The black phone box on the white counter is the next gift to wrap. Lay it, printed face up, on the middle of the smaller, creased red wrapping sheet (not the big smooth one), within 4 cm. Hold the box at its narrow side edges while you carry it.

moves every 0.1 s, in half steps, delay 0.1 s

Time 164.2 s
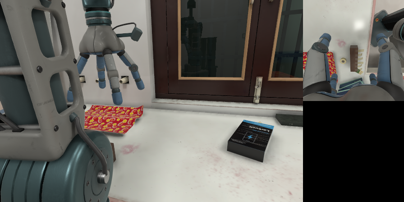C518 R469522367500600500409500457160t500407658i593500658m500593658r407500658e467466297

hold
Ri503500499r497500499
Ri511500495r489500495
Ri518500490r482500490
Ri523500486r477500486
Ri515500490r485500490
Ri514500490r486500490
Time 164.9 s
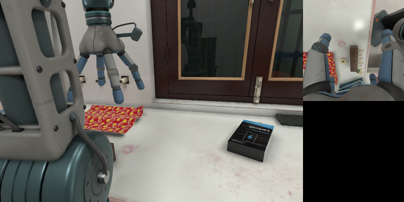C518 R469522367500600500409500458160t500407658i609500649m500593658r391500649e467466297

Ri509500492r491500492
hold
Rt500501500i503500497m500499500r497500497
R512502503500502500500t500512500m500488500e477500500
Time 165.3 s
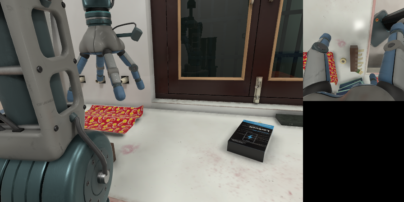C518 R469522367500600500409500458160t500407658i623500639m500593658r377500639e467466297

R531504506502508501500e441502503
R552508510503514499500t500511499m500489499e441502510
R576508509504520498500t500501500m500497500e476500518
R599508509504526498500t500508501i498500502m500488502r502500502e509500524
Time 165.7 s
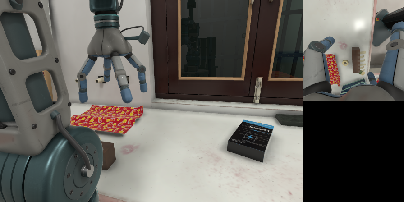C518 R475524369500600501407500462143t500419658i624500638m500582658r376500638e459466298

R610516513505530496500t500504500i501500500m500496500r499500500e525498528
R608522517505532496500t500511501i497500502m500485502r503500502
R606522517507532495500t500520500i493500506m500470499r507500506
R608524517507532495500t500504500i499500500m500495500r501500500
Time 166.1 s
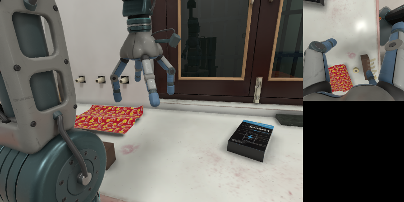C518 R496527371501600504402502481129t500426658i623500639m500573659r377500639e464466304

R609524515507534495500t500492499i503500497m500511498r497500497
R608526517506534497500i505500496r495500496
R608528517506534497500i502500498r498500498
R607528516507534495500i501500499r499500499
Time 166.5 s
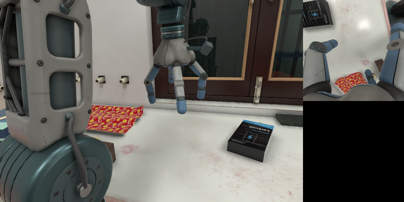C518 R518532375504600507400504505126t500426658i623500639m500571658r377500639e473467312

R607528516507536495500
R608530514507536495500
R607534516508534498500
R606536517508532498500
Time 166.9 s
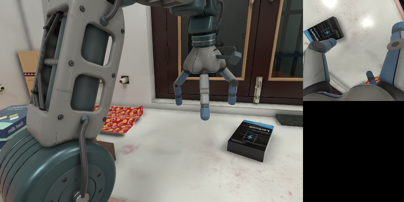C518 R540538378508599510405505530132t500424658i624500638m500575658r376500638e486472319

R606536517508532498500
R604540516509532496500
R599542516509530496500
R589542514508526498500
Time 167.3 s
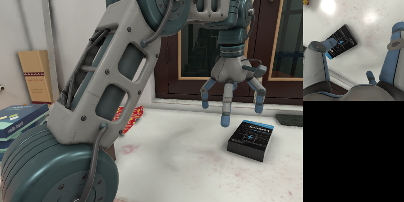C518 R562545382511599512414504551132t500424658i624500638m500575658r376500638e501482326

R577542515505520499500
R557536513505514499500
R538528510504508498500
R521516508
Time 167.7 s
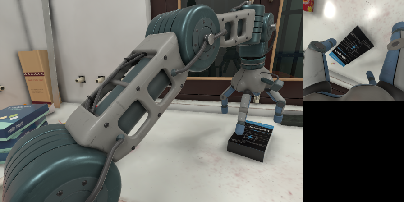C518 R578554384514598514423502564132t500424658i624500638m500575658r376500638e513495330

R509506505
hold
hold
hold
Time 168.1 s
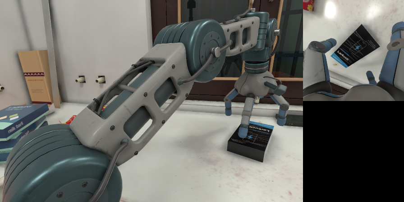C518 R580556385515598515424502565132t500424658i624500638m500575658r376500638e515499331

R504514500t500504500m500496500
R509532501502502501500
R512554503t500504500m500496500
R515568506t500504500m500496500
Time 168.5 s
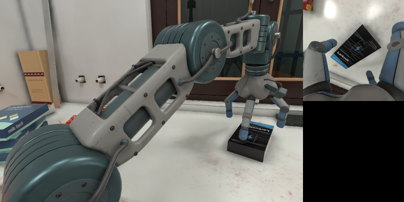C518 R581559386515598515424501565127t500427658i624500638m500573658r376500638e516500331

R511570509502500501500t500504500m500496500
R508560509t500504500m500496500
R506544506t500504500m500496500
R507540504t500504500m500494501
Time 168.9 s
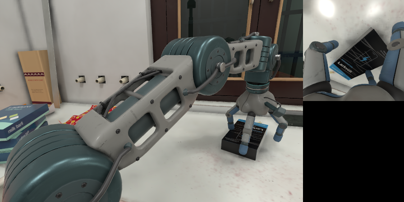C518 R583571387514598516424500565119t500432658i624500638m500570657r376500638e518505332

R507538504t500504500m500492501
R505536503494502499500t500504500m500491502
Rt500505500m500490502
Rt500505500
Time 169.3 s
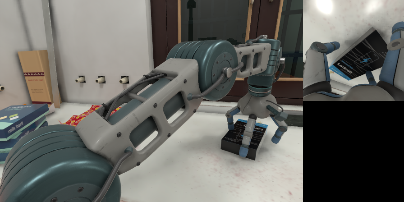C518 R584573387511597520424496565115t500436658i624500638m500571655r376500638e521507330

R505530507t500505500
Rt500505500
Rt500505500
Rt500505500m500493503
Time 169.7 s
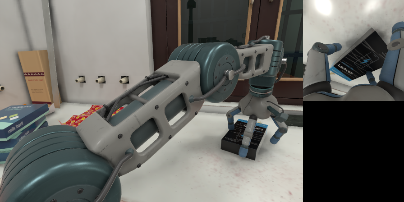C518 R584573386511597519425495566112t500442658i624500638m500573654r376500638e521508330

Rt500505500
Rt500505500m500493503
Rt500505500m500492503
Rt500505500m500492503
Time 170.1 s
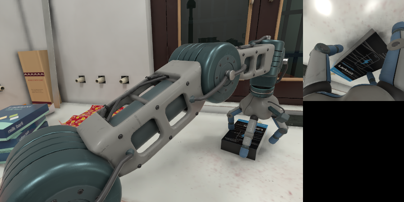C518 R585573386511597519426495567108t500449658i624500638m500576654r376500638e521508329

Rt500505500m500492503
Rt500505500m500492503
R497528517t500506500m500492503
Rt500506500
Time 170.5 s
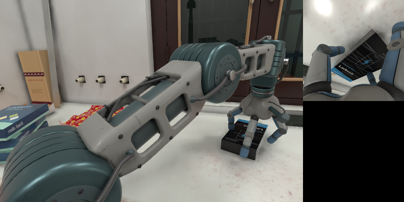C518 R585573386511597519426495567103t500455658i624500638m500577654r376500638e522508329

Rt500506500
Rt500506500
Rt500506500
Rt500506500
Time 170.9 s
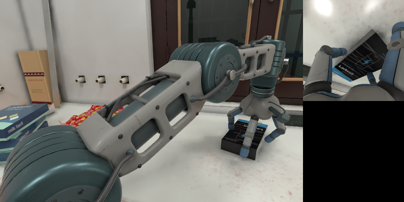C518 R585573386511597519426495567096t500462658i624500638m500577654r376500638e522508329

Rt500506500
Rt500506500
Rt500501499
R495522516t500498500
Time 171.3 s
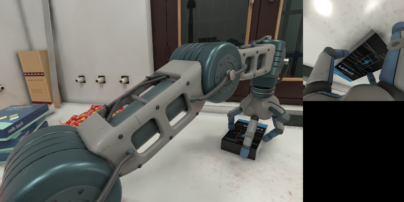C518 R585573386511597519426495567090t500469658i624500638m500578654r376500638e522508329

R494510515t500482502m500495503
R490490513t500464502m500502503
R488464505t500455499m500506502
R484446500491498495500t500467497m500509501
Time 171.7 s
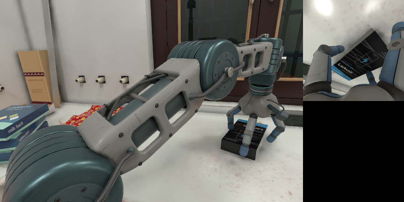C518 R584571386511598518424497565113t500443661i624500638m500576657r376500638e521506330

R476444502492498498500
R473464507495498501500m500502500
R474490513
R481506510497498501500m500499500
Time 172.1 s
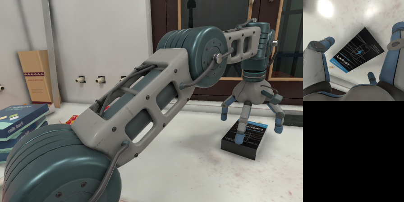C518 R579562387511598515423499564145t500419657i624500638m500583657r376500638e516501331

R488506505
R497502501
hold
hold
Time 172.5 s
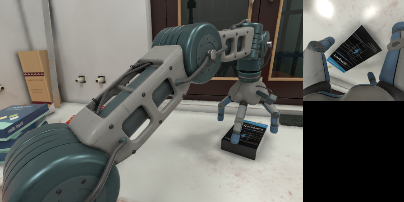C518 R577563388511598514423500564144t500418657i624500638m500582657r376500638e514500333

R506516501500502500500t500504500m500496500
R511532504501504498500t500506500m500494500
R515550506501504498500
R511556509501504498500t500506500m500494500
